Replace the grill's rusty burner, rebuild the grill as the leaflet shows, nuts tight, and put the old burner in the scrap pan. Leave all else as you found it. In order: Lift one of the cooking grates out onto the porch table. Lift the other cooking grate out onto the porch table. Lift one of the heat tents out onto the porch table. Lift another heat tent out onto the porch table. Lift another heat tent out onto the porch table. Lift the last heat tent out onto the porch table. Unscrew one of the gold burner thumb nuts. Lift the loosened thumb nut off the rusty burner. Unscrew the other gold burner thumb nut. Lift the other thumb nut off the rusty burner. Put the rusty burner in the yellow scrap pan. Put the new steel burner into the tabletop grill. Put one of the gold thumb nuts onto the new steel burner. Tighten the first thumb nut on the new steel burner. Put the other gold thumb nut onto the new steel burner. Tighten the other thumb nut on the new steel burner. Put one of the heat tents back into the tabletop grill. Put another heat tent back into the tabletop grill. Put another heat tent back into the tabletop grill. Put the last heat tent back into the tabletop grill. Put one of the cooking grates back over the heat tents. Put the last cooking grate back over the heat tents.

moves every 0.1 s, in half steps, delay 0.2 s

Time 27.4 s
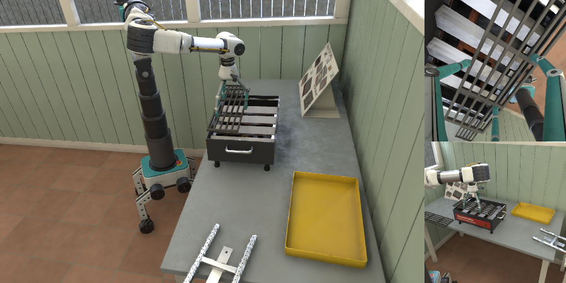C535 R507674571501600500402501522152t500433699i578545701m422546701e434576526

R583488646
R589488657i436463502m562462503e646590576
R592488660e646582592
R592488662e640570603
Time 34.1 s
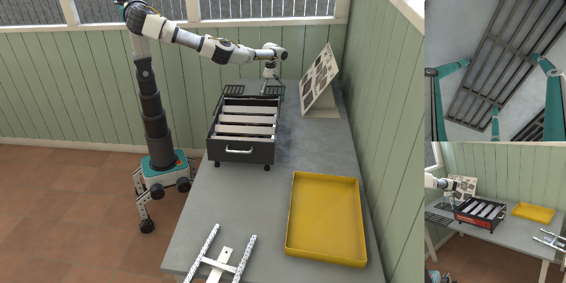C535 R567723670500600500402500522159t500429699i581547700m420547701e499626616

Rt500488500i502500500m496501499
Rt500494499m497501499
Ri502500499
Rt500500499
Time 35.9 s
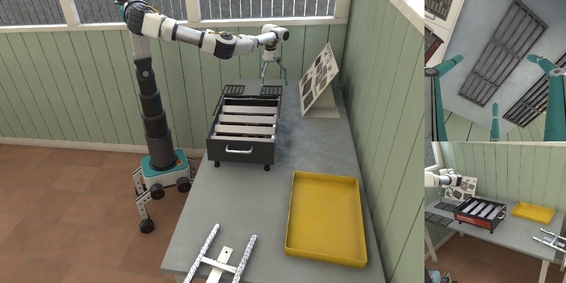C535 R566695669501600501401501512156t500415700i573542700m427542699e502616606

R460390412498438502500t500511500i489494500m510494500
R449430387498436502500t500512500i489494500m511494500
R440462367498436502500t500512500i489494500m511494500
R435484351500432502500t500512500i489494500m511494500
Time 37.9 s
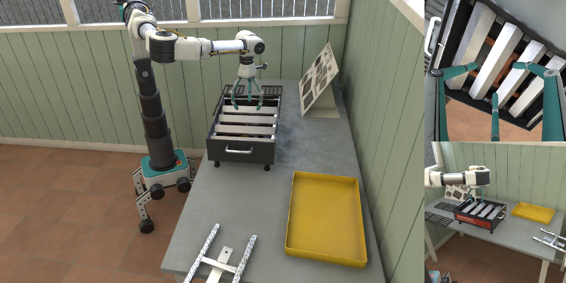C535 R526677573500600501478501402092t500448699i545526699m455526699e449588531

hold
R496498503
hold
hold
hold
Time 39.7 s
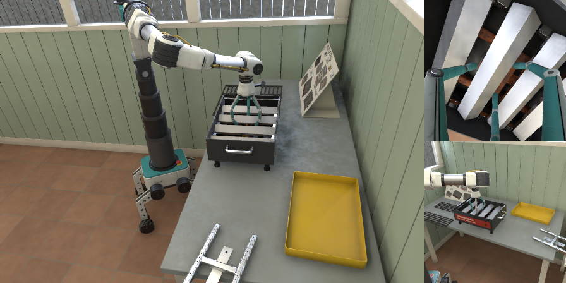C535 R525697573500600500478500402092t500448699i545526699m455526699e452592532

Rt500512500i489494500m511494500
Rt500502500i497498500m503498500
Rt500507499i492494499m508494499
Rt500514498i485489497m515489497
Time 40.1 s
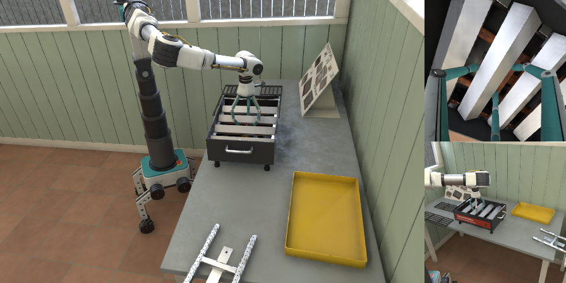C535 R525697573500600500478500402077t500454700i538523699m462524699e452592532

Rt500518497i483487496m517487496
Rt500523496i484486496m516486496
Ri489485497m511485497
Rt500521497i490484498m509484498
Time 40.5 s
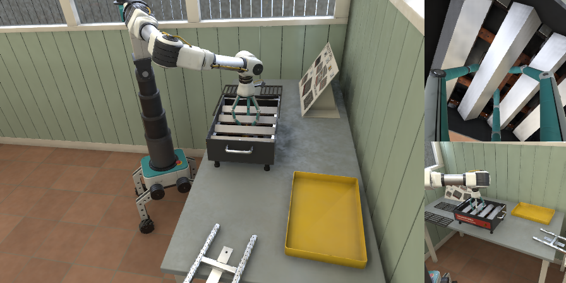C535 R525697573500600500478500402067t500455699i530522698m470522698e452592532

Ri491483498m508483498
hold
Ri493482497m508483497
hold
Ri494482497m507483497
Rm506483497
hold
R498494500i495483498m504483498
R498482500
R498462500
R498430502
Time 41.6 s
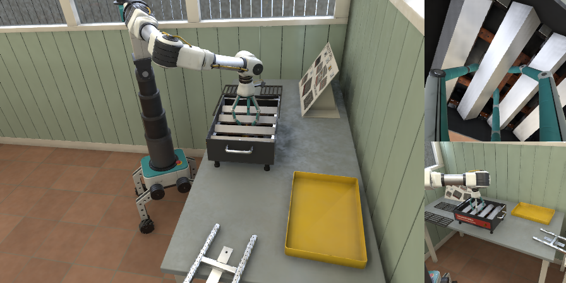C535 R525697573500600500478500402067t500453699i530520699m470520699e452592532

R497404505
R498384511
R500378520
R506392554
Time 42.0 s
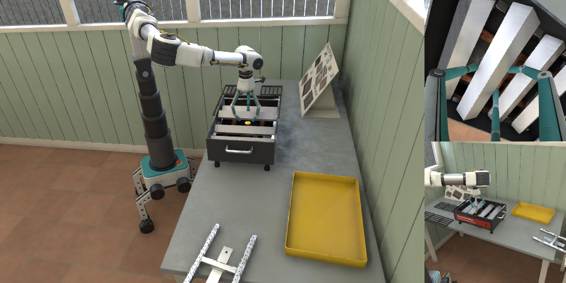C535 R525689572500600500478500402067t500453699i530520699m469520699e450590531

R510414592
R518444633
R520468661e597542554
R524482679
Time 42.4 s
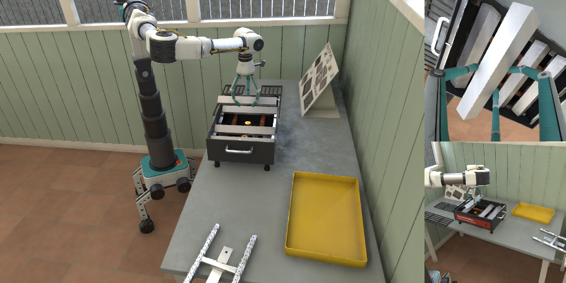C535 R526673579500600501478501402067t500453699i530520699m469520699e451588531

R525490685
R523494687
R523496687
R523496685
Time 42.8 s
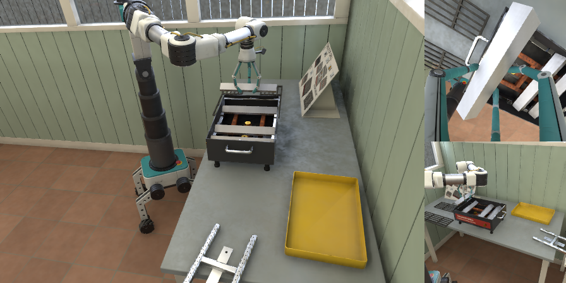C535 R529669604500600500478500402067t500453699i530520699m469519699e467596541

R523494685
R523496685e597526633
R523496687e590520640
R523496687
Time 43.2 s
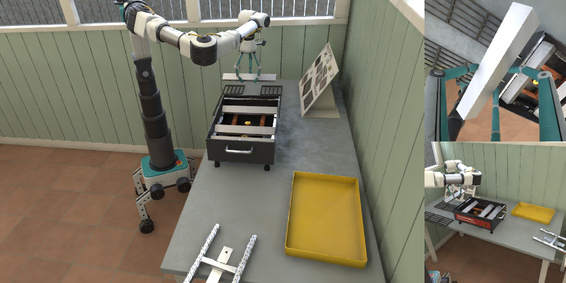C535 R534669632500600500478500402067t500453699i530520699m469519699e485603559

R523494687
R523494685
R523496685
R522502683
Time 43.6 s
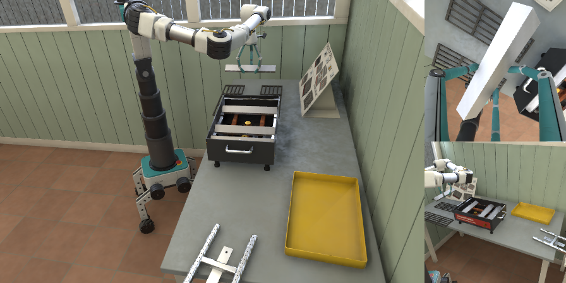C535 R538669661499600500478500402067t500453699i530520699m469519699e499606582

R521512677
R517540655
R513572628
R507614586
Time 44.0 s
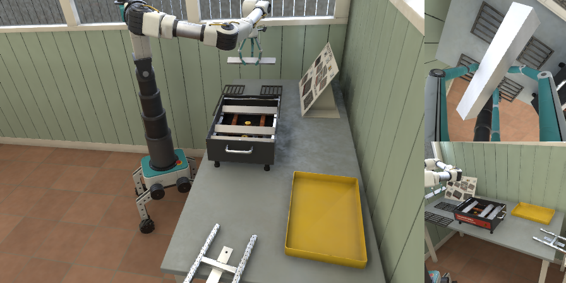C535 R542670689499600500478500402067t500453699i530520699m469519699e506606608

R505646550i496483497
R502660522
R499656506
R496630501
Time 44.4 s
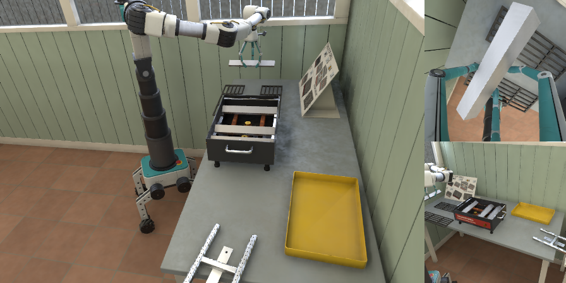C535 R544684706499600500478499402067t500453699i530520699m469519699e505611626

R496598499
R496560501
hold
hold
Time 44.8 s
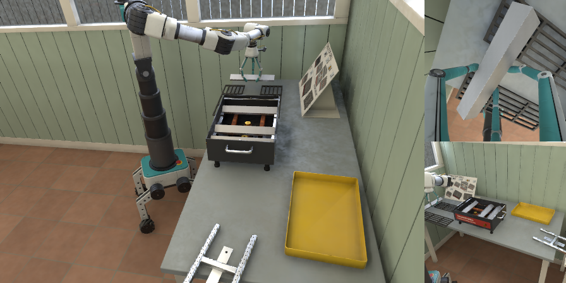C535 R544705707499600500478500402067t500452699i530519699m469519699e502620629

hold
hold
hold
R498514500
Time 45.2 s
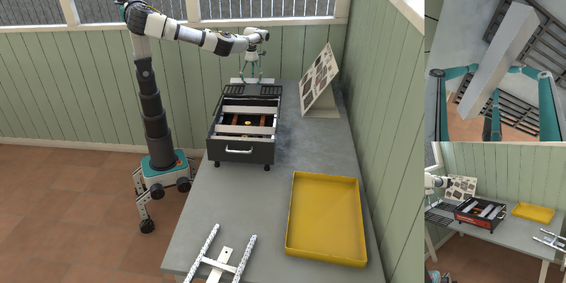C535 R544711707500600500478500402067t500452699i530519699m469519699e501622630

R498532500
R498544500
R498546500
R496540501
R496532501
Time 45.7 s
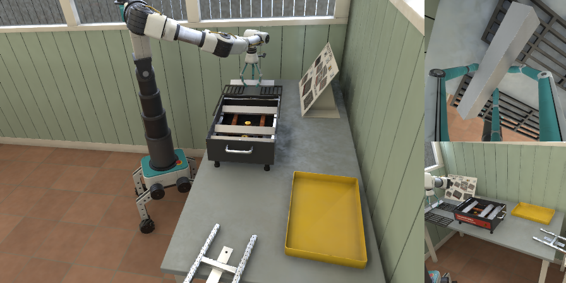C535 R544714706500600500478500402067t500452699i530519699m469519699e500624631

R496520501
R498510500t500518498i495491498m505491498
Rt500506500i499496500m501496500
Rt500499500i501500500m499500500
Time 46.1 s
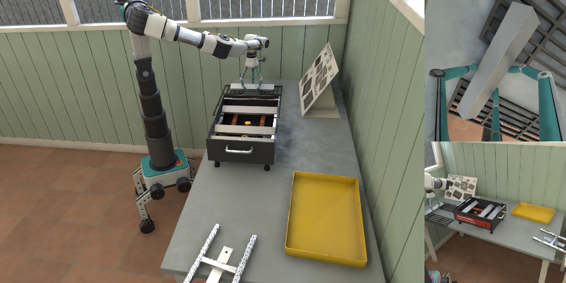C535 R544721706500600500478500402067t500452699i530519699m469519699e499626632

Rt500499500
Rt500499500i502500500m498500500
Rt500498500i503501500m497501500
Rt500495500i508503500m492503500
Rt500492500i514506500m486506500
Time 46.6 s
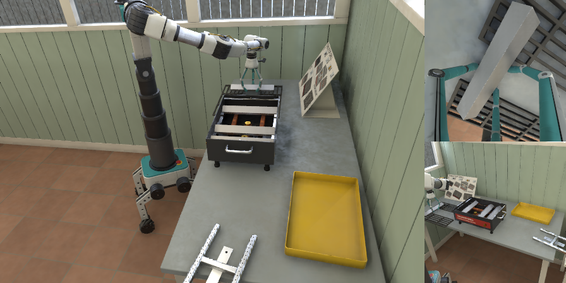C535 R544721706500600500478500402070t500450699i531521699m469521699e498626632

Rt500496500i511505500m490505500
Rt500501500i506502500m495502500
Rt500504500
Rt500504500
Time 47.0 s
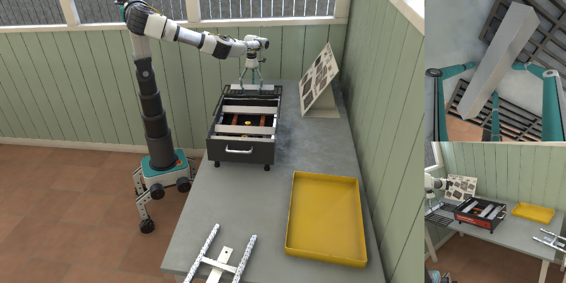C535 R544721706500600501478500402094t500443699i544526699m456526699e498626632

hold
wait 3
R498496500
R498486500
R498472500
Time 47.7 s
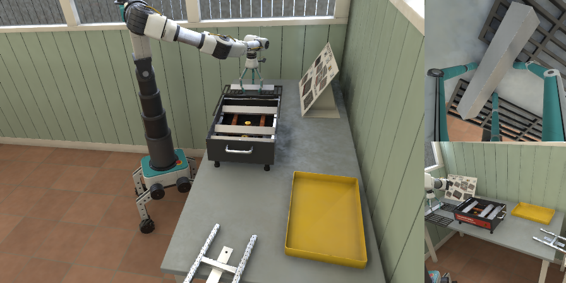C535 R544721706500600500478500402092t500447699i545526699m455526699e498626632

R496448501
R496424501
R496392501
R497364496
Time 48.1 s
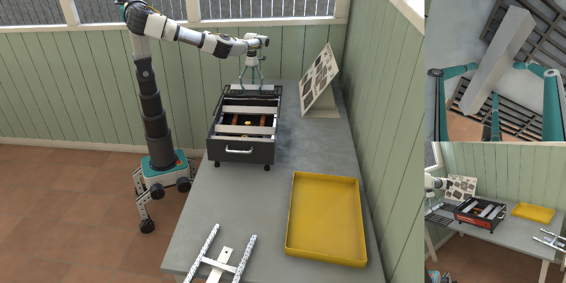C535 R544717706500600501478501402092t500447699i545526699m455526699e499625631

R496340489
R494328477e525434457
R490332455
R488346431
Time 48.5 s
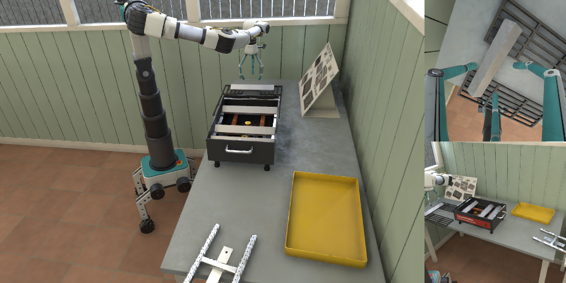C535 R544697705501600501478501402092t500447699i545526699m455526699e503617626

R483382404
R478422378
R474458354
R473480336
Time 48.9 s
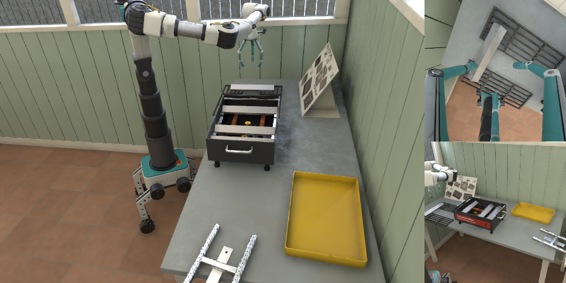C535 R543674695501600501478501402092t500447699i545526699m455526699e506608615

R471492326
R470496322
R468498321
R468498321
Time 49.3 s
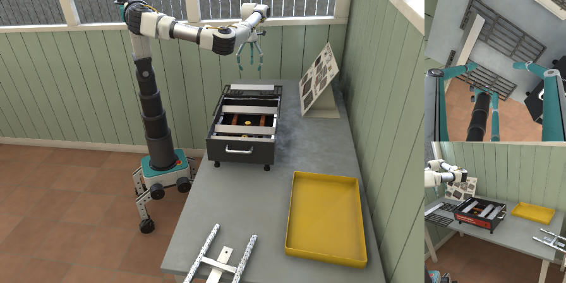C535 R539671670501600501478501402092t500447699i545526699m455526699e502606592

R468498321
R468496321
R468496321
R470496320
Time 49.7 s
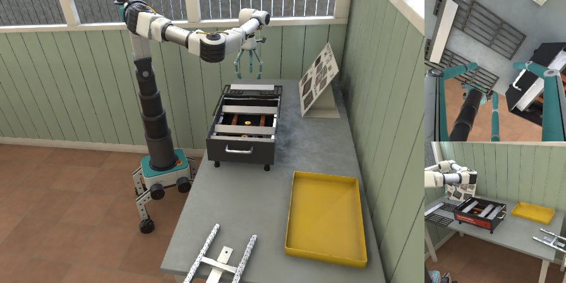C535 R535671642501600501478501402092t500447699i545526699m455526699e491604567

R470496320
R470496322
R470496322
R468498323
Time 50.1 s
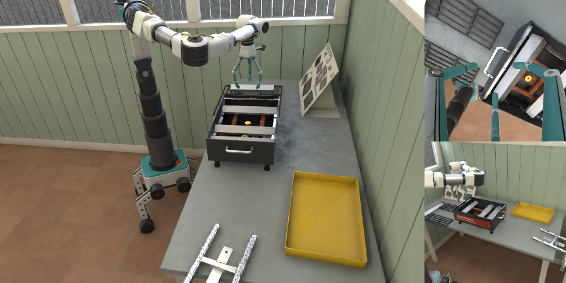C535 R531671614500600501478501402092t500447699i545526699m455526699e475599548

R470496320
R468498321
R470498320
R471500326
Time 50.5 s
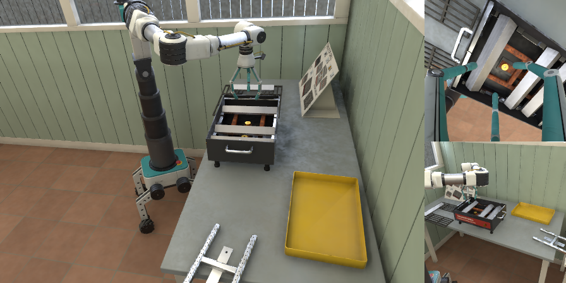C535 R527671586500600501478501402092t500447699i545526699m455526699e457591534

R474510344
R477522368
R484536409
R489542447
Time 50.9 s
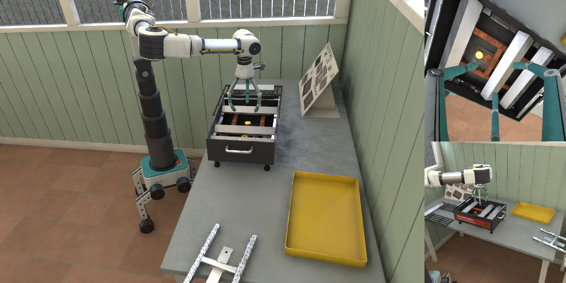C535 R523672559500600501478501402092t500447699i545526699m455526699e442583528

R494534477
hold
hold
R496500501
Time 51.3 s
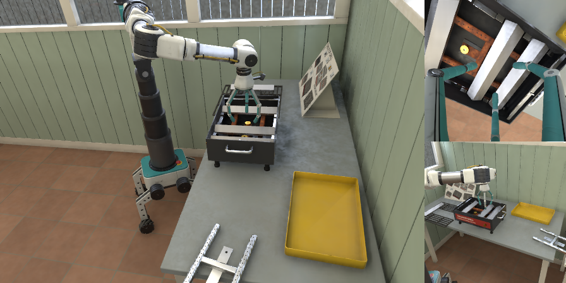C535 R521678550500600501478501402092t500447699i545526699m455526699e438581527

hold
hold
R492514503
R489532506
R487556506
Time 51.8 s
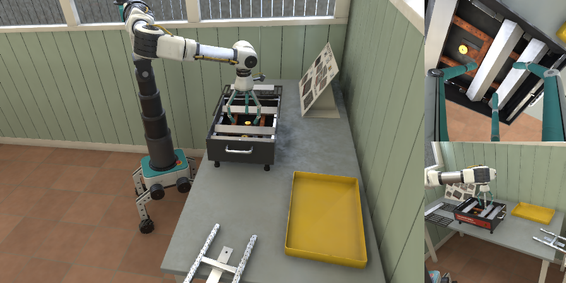C535 R521679550500600500478500402092t500447699i545526699m455526699e438581527

R491572506
R494572503
R496564501
R498548502
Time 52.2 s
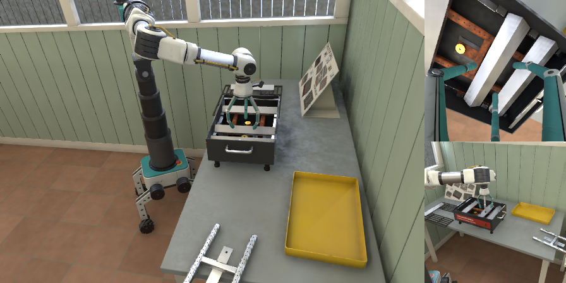C535 R520688550500600500478500402092t500447699i545526699m455526699e439582527

R496536501
R496522503
hold
hold
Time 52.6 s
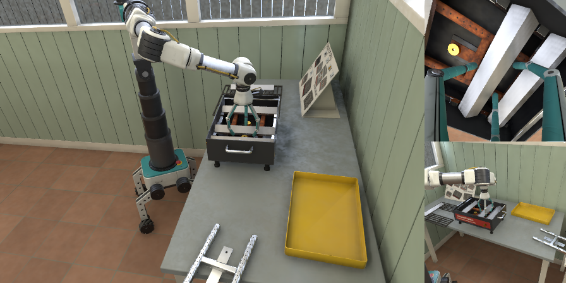C535 R520696550500600500478500402092t500447699i545526699m455526699e442584528

Rt500503500i497499500m503498500
Rt500508500i492496500m507496500
Rt500512500i489494500m511494500
Rt500502500i498498500m503498500
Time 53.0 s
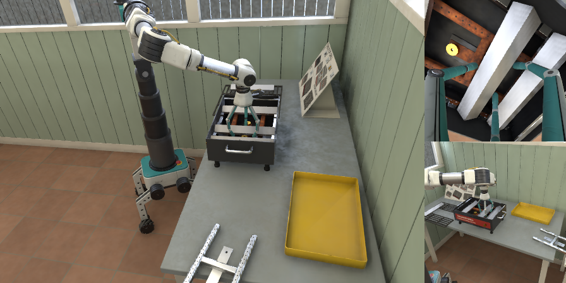C535 R520697551500600500478500402088t500449699i544525699m457525699e442585528

Rt500506499i494495499m507495499
Rt500513498i486490498m513490498
Rt500517497i482488496m517487496
Rt500517497i487488497m513488497
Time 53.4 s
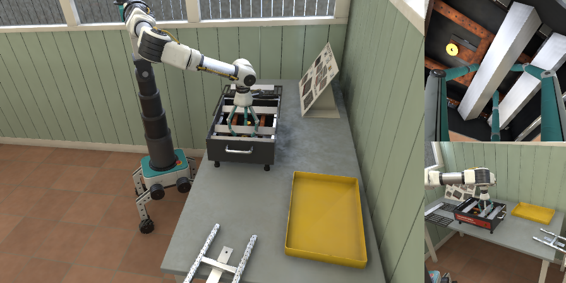C535 R520697551500600500478500402075t500453699i537523699m464523699e442585528

Rt500523496i489485497m513485497
Rt500522497m511484497
Rt500521497i492484497m510484497
Rm509483497
Ri493483497
hold
Rm508483497
Ri494484498m507482498
hold
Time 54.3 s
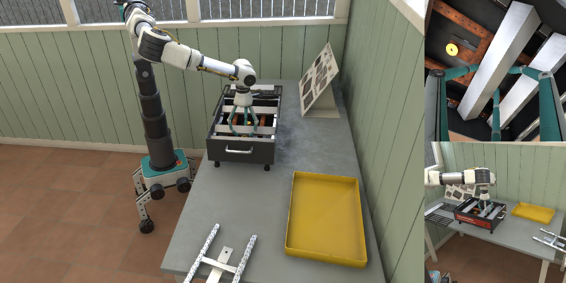C535 R520697551500600500478500402066t500453699i530520698m470521698e442585528

R498494502i495484498m506482497
R498480502
R498462502i496483498m505482497
R498430500
R496402503
R497382509
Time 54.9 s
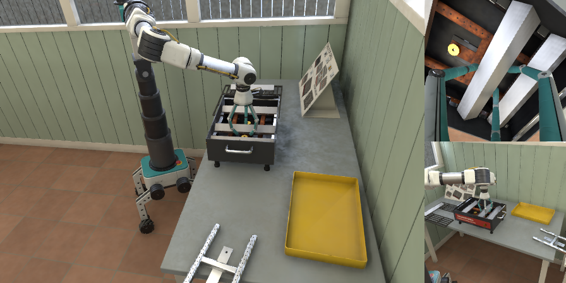C535 R520694551500600500478500402067t500452699i530519699m470519699e442584528

R500376522e483484495
R506392558e500500500
R513414595e528518507
R518446637
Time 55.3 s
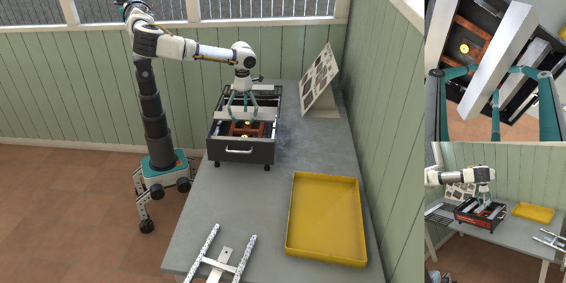C535 R520678552500600500478500402067t500452699i530519699m470519699e438580527

R521468663
R524484679
R523492687
R523494689
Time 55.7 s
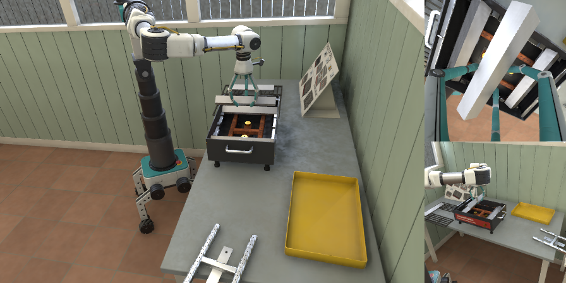C535 R523670568500600500478500402067t500452699i530519699m470519699e444584528

R523496689e619558572
R525494688e621552584
R525496686e618548595
R525494686e617546607
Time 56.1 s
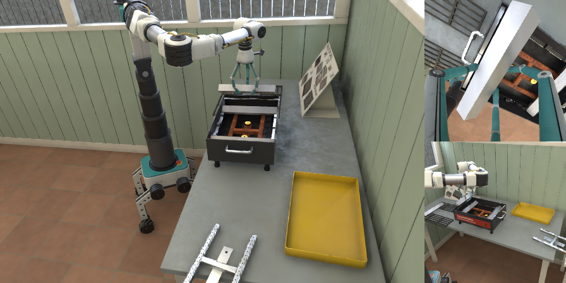C535 R527669600500600500478500402067t500452699i530519699m470519699e461594537

R523496687e610542615
R523494689e606536625
R523496689
R523496689
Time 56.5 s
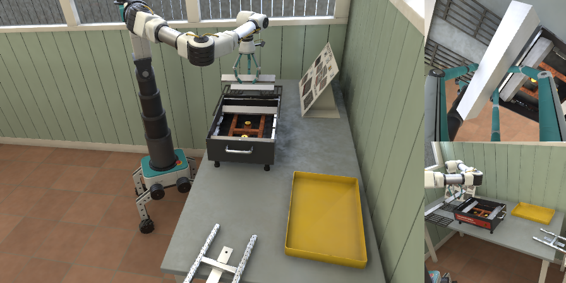C535 R532669629500600500478500402067t500452699i530519699m470519699e480601553

R521496687
R523500685
R520512679
R518538659
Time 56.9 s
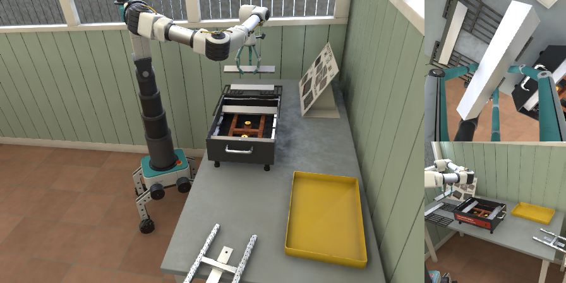C535 R536669658499600500478500402067t500452699i530519699m470519699e496606576

R513572632
R510614588
R503646550
R500660522
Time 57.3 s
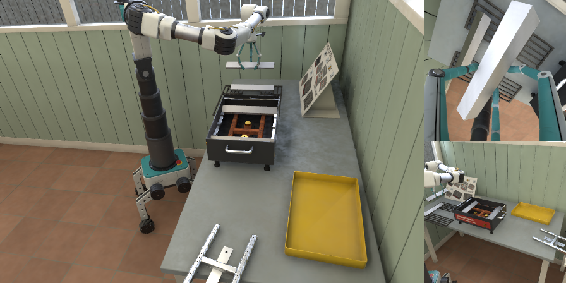C535 R539676682499600500478500402067t500452699i530519699m470519699e503609599

R497656509
R496630503
R496600501
R496560501
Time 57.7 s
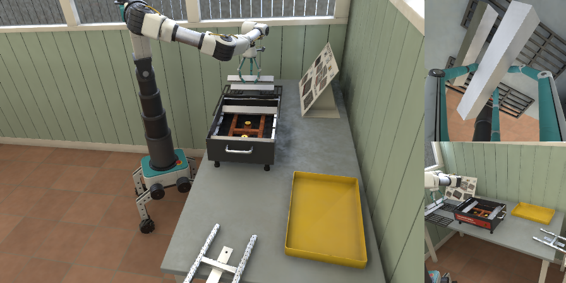C535 R540700687499600500478500402067t500452699i530519699m470519699e502619606

R498530500
R498508500502500500500
hold
hold
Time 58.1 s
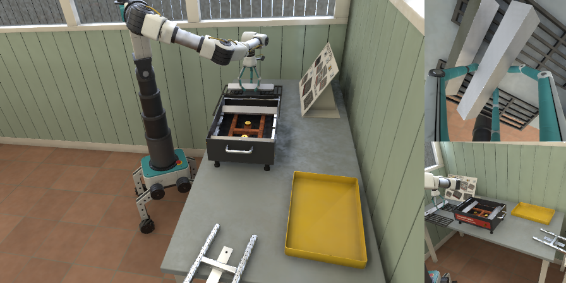C535 R540711686500600500478500402067t500452699i530519699m470519699e500624608

hold
R496514503
R496532503
R496546501
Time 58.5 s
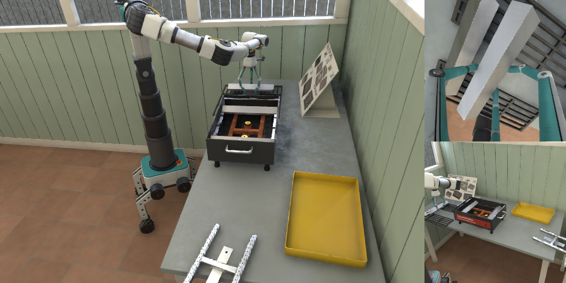C535 R540711686500600501478501402067t500452699i530519699m470519699e500624607

R498546500
R498540500500502498500
R496532501
R496520501
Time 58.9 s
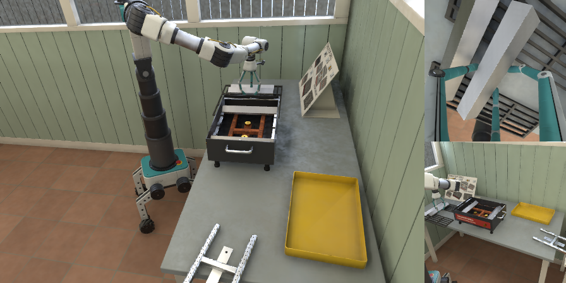C535 R540718686499600501478501402067t500452699i530519699m470519699e499627609

R498510502500500500500t500518498i495491498m506491498
Rt500506500i499496500m501496500
Rt500499500i501500500m499500500
Rt500498500m498500500
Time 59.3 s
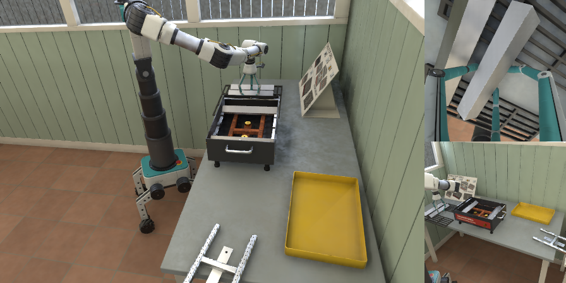C535 R540722686500600501477501403067t500452699i530519699m470520699e498628610

Rt500499500i502500500m498500500
Rt500498500i503501500m497500500
Rt500495500i508503500m493503500
Rt500493500i515507500m485507500
Rt500496500i511505500m488506500
